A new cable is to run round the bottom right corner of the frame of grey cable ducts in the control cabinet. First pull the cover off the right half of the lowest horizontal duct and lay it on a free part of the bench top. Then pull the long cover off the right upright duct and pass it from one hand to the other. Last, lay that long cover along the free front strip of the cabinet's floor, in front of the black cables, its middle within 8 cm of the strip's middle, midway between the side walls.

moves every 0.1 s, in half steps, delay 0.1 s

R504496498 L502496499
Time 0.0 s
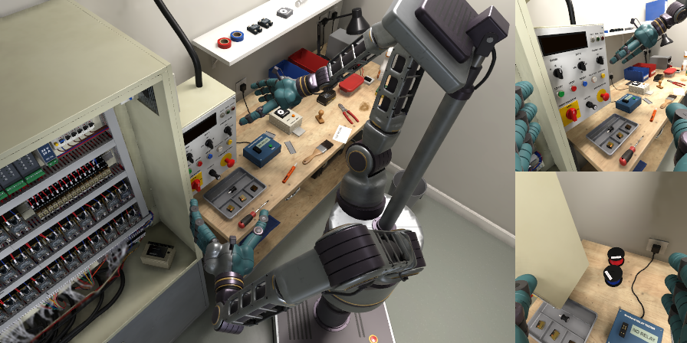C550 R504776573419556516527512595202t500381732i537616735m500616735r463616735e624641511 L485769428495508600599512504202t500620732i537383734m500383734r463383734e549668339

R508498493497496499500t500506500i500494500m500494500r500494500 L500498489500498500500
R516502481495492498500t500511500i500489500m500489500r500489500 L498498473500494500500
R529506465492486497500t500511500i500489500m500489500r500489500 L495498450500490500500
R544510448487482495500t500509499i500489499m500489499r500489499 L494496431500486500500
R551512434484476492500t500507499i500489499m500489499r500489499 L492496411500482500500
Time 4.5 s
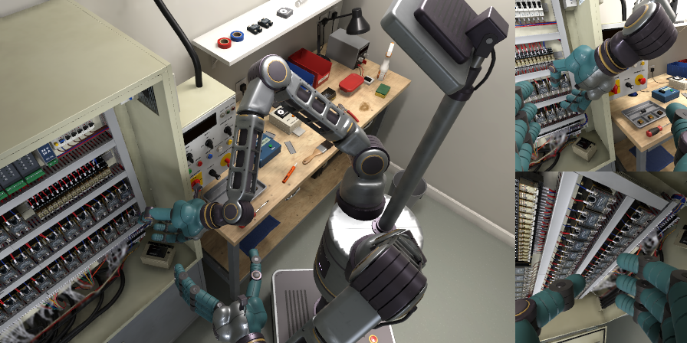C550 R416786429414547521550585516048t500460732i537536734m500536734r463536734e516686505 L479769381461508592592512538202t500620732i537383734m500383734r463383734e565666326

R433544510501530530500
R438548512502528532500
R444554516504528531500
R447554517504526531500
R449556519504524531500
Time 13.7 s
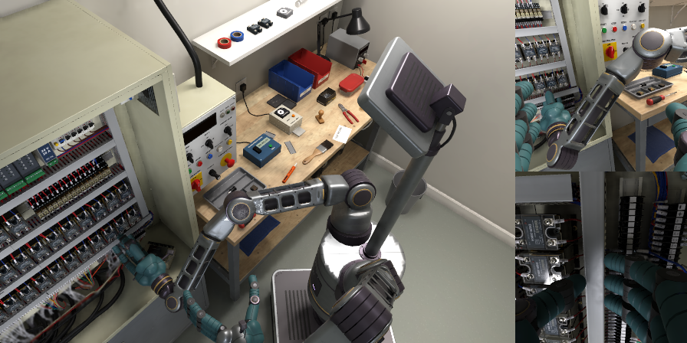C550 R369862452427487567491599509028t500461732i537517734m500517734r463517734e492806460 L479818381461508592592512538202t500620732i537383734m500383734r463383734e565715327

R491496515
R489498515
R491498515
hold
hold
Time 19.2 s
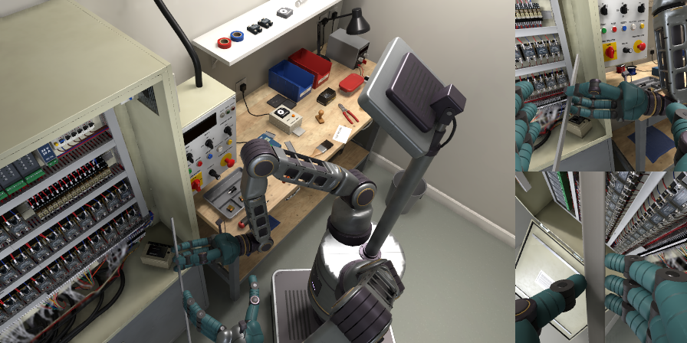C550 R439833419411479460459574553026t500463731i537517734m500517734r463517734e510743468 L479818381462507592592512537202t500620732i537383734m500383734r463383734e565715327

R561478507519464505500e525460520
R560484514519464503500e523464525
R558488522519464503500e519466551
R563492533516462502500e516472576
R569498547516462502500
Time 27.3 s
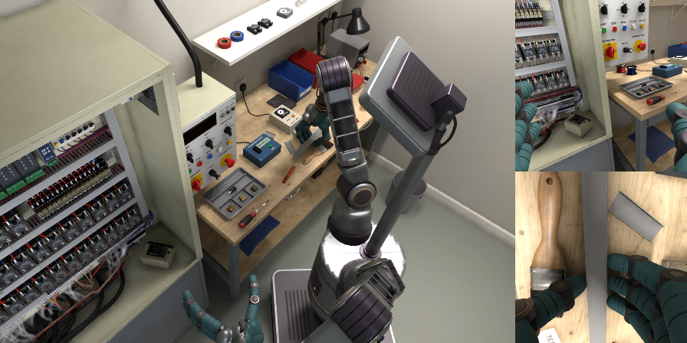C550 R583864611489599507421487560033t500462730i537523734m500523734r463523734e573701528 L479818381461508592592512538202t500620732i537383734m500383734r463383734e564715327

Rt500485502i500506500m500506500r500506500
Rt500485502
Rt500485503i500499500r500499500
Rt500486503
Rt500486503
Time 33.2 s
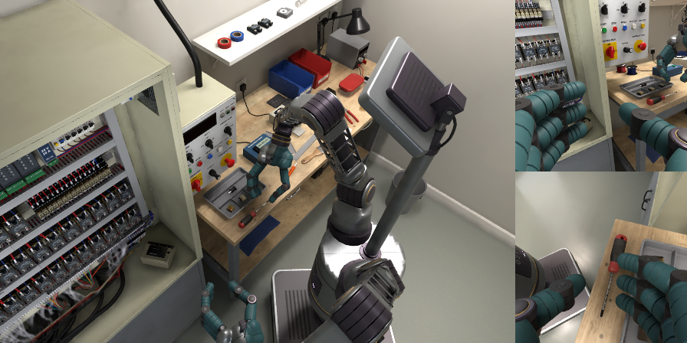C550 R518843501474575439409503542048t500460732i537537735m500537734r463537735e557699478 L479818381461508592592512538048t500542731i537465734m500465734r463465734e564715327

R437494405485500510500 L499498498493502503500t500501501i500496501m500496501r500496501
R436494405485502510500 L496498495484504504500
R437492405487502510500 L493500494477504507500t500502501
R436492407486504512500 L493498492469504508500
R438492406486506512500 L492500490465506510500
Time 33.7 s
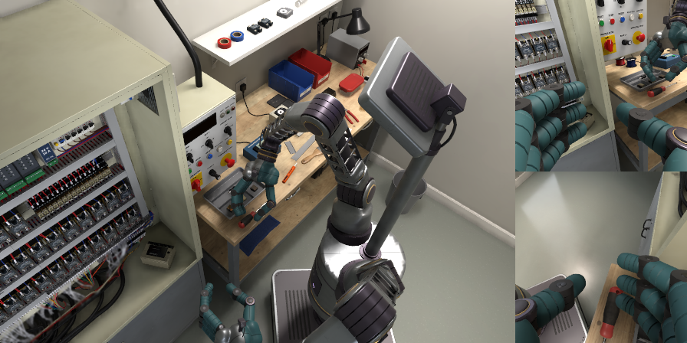C550 R501843476471566430409503540048t500460732i537537735m500537734r463537735e557699474 L478819380463515592592518535047t500539731i537463734m500463734r463463734e567713328

R438492406486508512500e488510481 L487502490461506511500
R436490407487508512500e486512471 L485504489461506511500
R434490408487508512500e483514468 L485504489461506510500
R434490408486510514500e478516468 L485504489461506510500
R434490408484514515500e477520464 L482504492460506512500
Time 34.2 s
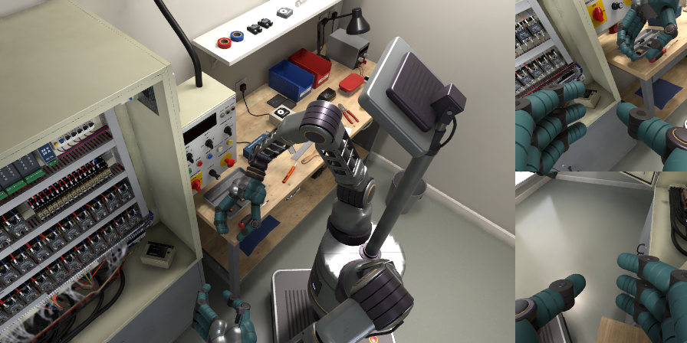C550 R483841452464556425410500544048t500460732i537537735m500537734r463537735e555701468 L474821377465540585591535520048t500539732i537463734m500463734r463463734e576706334

R435490410484516515500e479520459 L482506492460506514500
R432488413485518517500e479524454 L482508492462506513500
R429486415485522517500e481526447 L482508492462506513500
R427482422486526519500e484526440 L481510495462506513500
R425478431485530521500e488528434 L480510498462506513500
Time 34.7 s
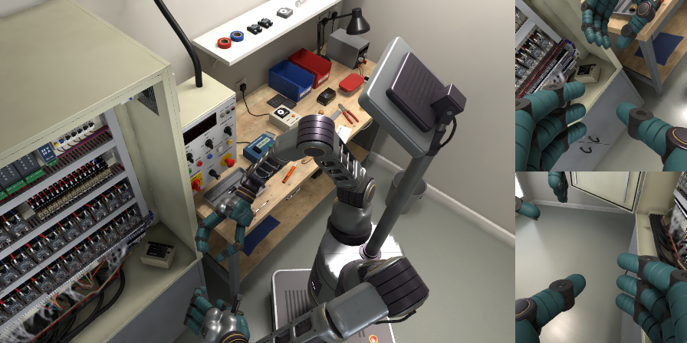C550 R464839429448542425417496555048t500460732i537537735m500537734r463537735e551706457 L469825373465562570587549500048t500539732i537463734m500463734r463463734e583701339

R425472448485534521500e494530431 L480510498460506514500
R427472465487536521500e500528431 L478512500461506516500
R433466480489538520500e507524432 L477512501464508517500
R439464488490538519500e514522434 L479514502464508517500
R443462497492538516500e522518433 L477516503464508517500
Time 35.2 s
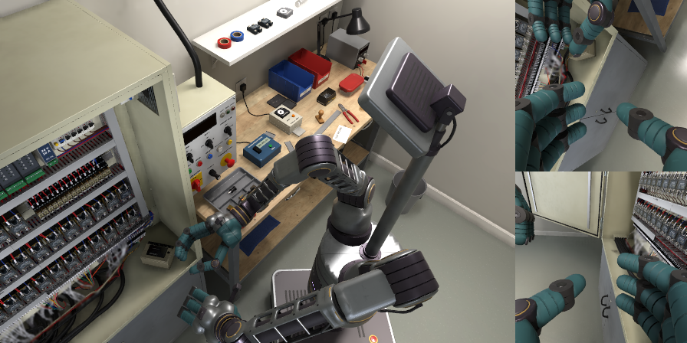C550 R444832417424524440436490577049t500460732i537537735m500537734r463537735e551712442 L463830372460577550579556477048t500539732i537463734m500463734r463463734e588698343

R445458503493540516500 L477514507464508519500
R447454508493540516500 L476514510465510521500
R449450512495540515500e538516439 L474514511468510522500
R449448519495540513500e542516440 L477516512468510522500
R453444521494540511500e545516441 L477516514468510522500
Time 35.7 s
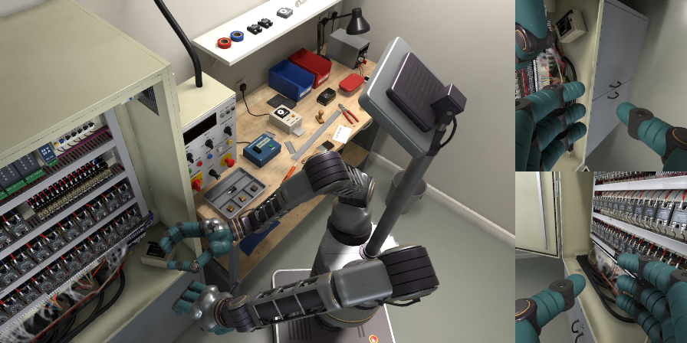C550 R429822419406510467466489593049t500460732i537537735m500537734r463537735e558714428 L456835372450581530566558453048t500539732i537463734m500463734r463463734e589697345

R454442525496542510500e544516443 L478516515469512524500
R455436527496542510500e545516445 L476516516471512525500
R457434528495542509500e543520446 L479516517471514525500
R459430532495542509500 L477512518474516526500
R460424536497542508500 L479510522474516526500
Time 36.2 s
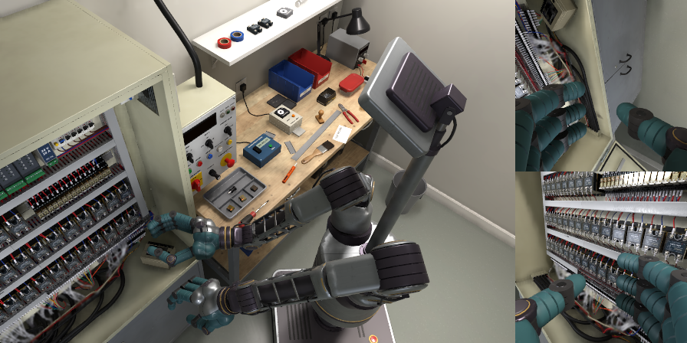C550 R416807427400502500500491600049t500460732i537537735m500537734r463537735e569717416 L448839374436575515548555431048t500539732i537463734m500463734r463463734e585697348

R462420539496542506500 L480510519476518527500
R463416543496542506500 L481504527478520526500
R467412546494542507500 L483502526481522527500
R472410548495540504500 L483500528483524526500
R478408552495540504500 L484498530485524528500
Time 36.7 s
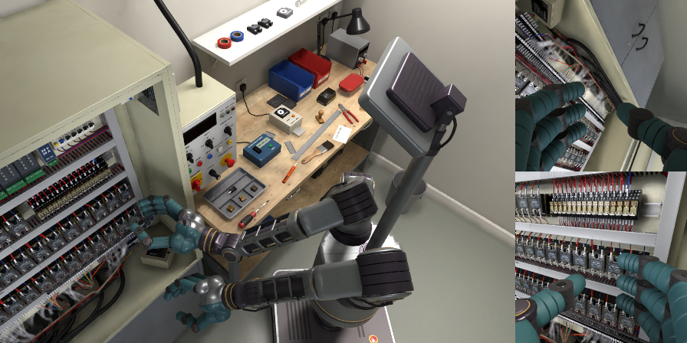C550 R406787439407498536536496593049t500460732i537537735m500537734r463537735e575721408 L442840379422561513523547415048t500539732i537463734m500463734r463463734e576700345

R485404558497540503500 L487494531488524529500
R496406558496540502500e464500519 L489494532488526529500
R504412559496538502500 L489492532490528528500
R510422556496532502500 L489490532490528528500
R506442552499524503500 L491488532492528527500
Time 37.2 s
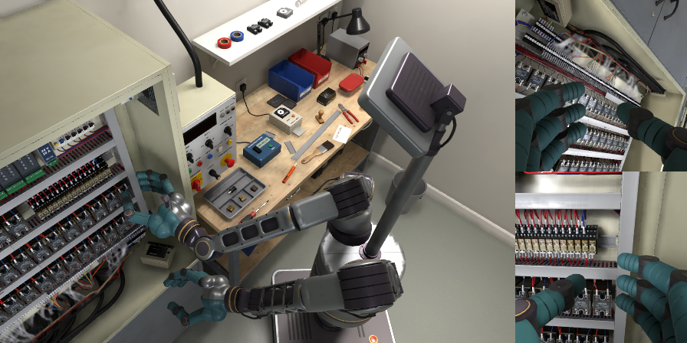C550 R403765453425500566566499575049t500460732i537537735m500537734r463537735e570720412 L437839387413543525492538408048t500539732i537463734m500463734r463463734e567707340

R497466546501514502500 L492486533492528527500
R496484532 L494486533492528529500
R499492518 L494484533492528529500
L495484530494528528500
L495484530494528528500
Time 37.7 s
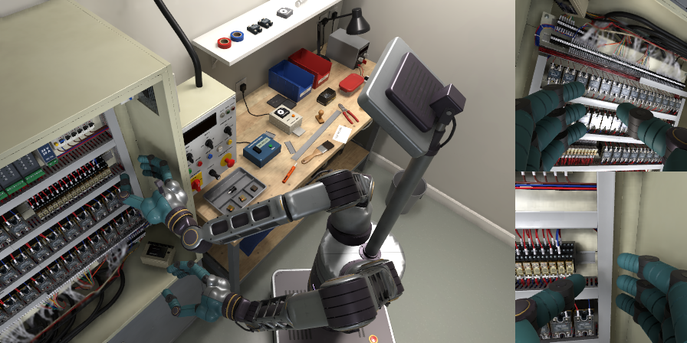C550 R403758463433501574574500567049t500460732i537537735m500537734r463537735e565719417 L435834397414524544462525411048t500539732i537463734m500463734r463463734e557715334

L493484531494528528500e455552469
L494484533496528528500
L497484529496528528500
L498486527497524525500
L498490520498518520500
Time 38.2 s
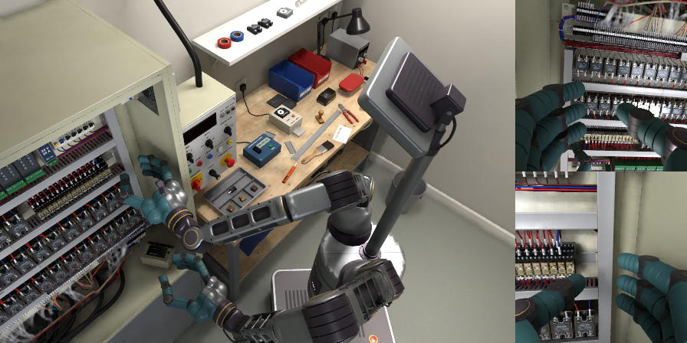C550 R403758463433500574574500567049t500460732i537537735m500537734r463537735e565719416 L434830405423507564437509423048t500539732i537463734m500463734r463463734e549725328

L498492516497514514500
L500494511499508509500
hold
hold
L503496501
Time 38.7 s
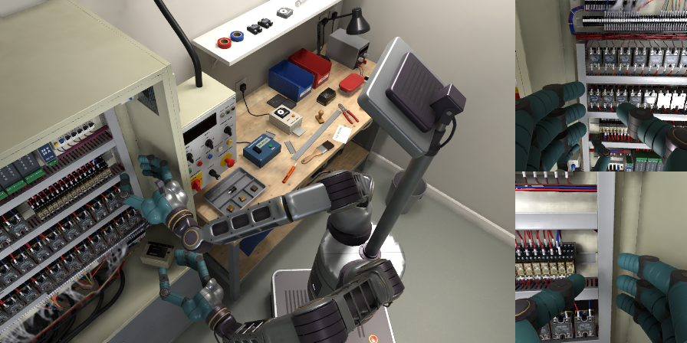C550 R403758463433500574574500567049t500460732i537537735m500537734r463537735e565719416 L433828409431500572428500431048t500539732i537463734m500463734r463463734e544730326

hold
hold
hold
R502496506
hold
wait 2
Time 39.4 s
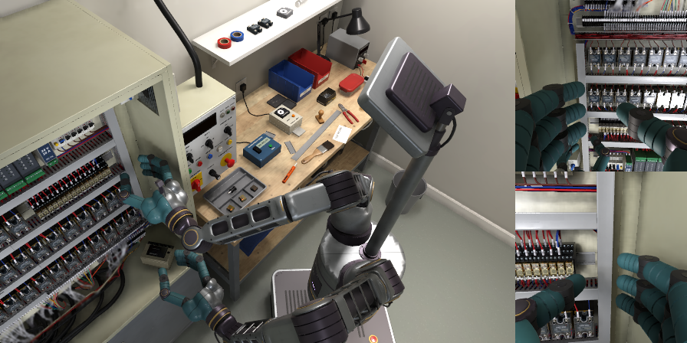C550 R403758463433500574574500567049t500460732i537537735m500537734r463537735e565719417 L433828409430500572428500430048t500539732i537463734m500463734r463463734e544730326

R495494515t500503500i500496500m500498500r500497500
R486490529t500503499i500498499m500499500r500499499
R474488547t500512497i500494498m500495499r500494499e473508509
R471488555t500504500i500496500m500496500r500496500
R471488551
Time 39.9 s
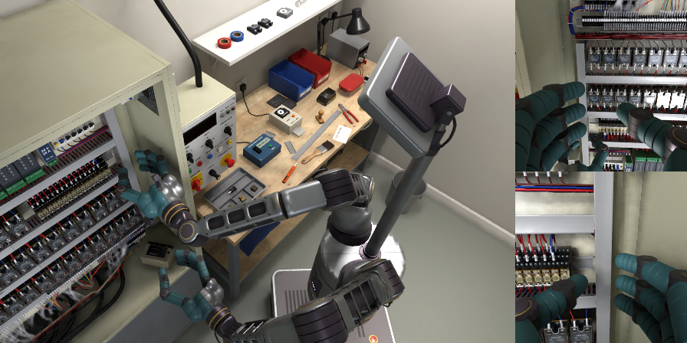C550 R400756470433500574574500567039t500467731i537533734m500534734r463533734e563719418 L433828409430500572428500430048t500539732i537463734m500463734r463463734e544730326

R475488540501500502500t500499501i500501501m500501501r500501501
R482492529t500507498i500498499m500497499r500497499
R486496519t500501500i500499500m500499500r500499500
R488496518t500505498i500497499m500497499r500497499
R490496517t500497501i500500501m500499501r500500501
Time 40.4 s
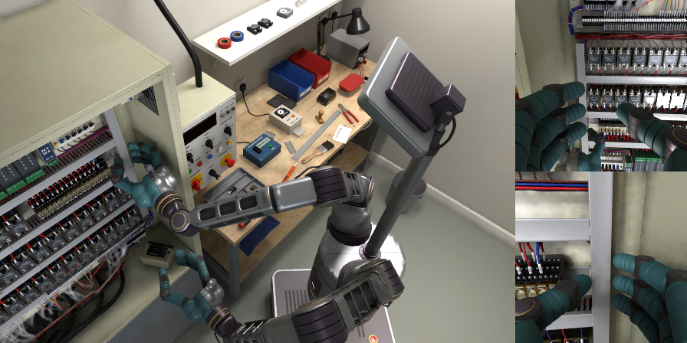C550 R394755477433499575575500567034t500470731i537530734m500531734r463531734e557720421 L433828409430500572428500430048t500539732i537463734m500463734r463463734e544730326

R494496511
R500496506t500496502
hold
Rt500502501i500496500m500497500r500497500
Rt500506500i500494500m500495500r500494500
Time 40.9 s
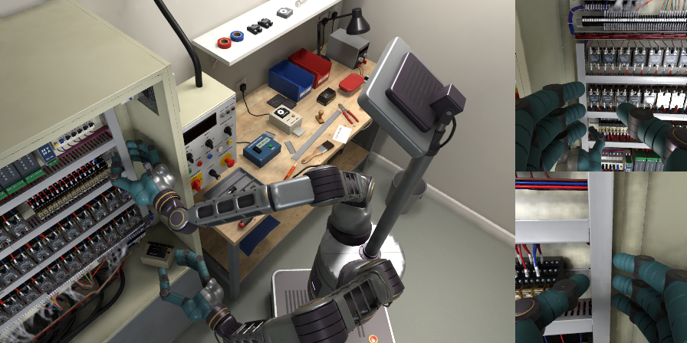C550 R392755479433499574574500567036t500467732i537531735m500531735r463531735e556720422 L433828409430500572428500430048t500539732i537463734m500463734r463463734e544730326

Ri500494500m500495500
Rt500502500i500499500m500494500r500494500
Rt500508497i500496498m500496498r500496498
Rt500521492i500489496m500490496r500490496
Rt500534484i500482493m500484493r500483493
Rt500536483i500480493m500482493r500481493
